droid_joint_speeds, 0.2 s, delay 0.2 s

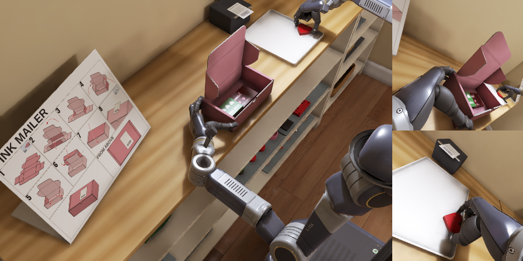R joints 72 68 -78 64 71 -54 -10, 561 -506 819, 0 0 -100, 100 -4 0, 34, tips 15 13 124, 16 80 125, 6 43 71, -10 40 63, -21 40 57. L joints 45 23 -49 76 96 -53 -3, 548 65 851, -4 -97 -22, -100 6 -6, 96, tips 15 22 118, 21 -115 119, 4 -112 122, -13 -110 120, -29 -106 101. Torso joints 513. Base. Camera 87 763 1816, 38 -49 -79, -78 -63 1

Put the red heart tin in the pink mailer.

[0.02, 0.13, -0.04, 0.06, 0.09, -0.05, 0.06, 0.80, 0.000, 0.000, 0.000, 0.000, 0.000, 0.000, 0.000, 0.000, -0.014, 0.000, -0.001, -0.009, -0.002, -0.001, -0.008, 0.00, 0.00, 0.00, 0.00, 0.00, 0.00, 0.00, 0.00, 0.000, 0.000, 0.000, 0.000, 0.000, 0.000, 0.000, 0.000, 0.000, 0.000, 0.000, 0.000, 0.000, 0.000, 0.000, 0.000, 0.000, 0.000, 0.00]
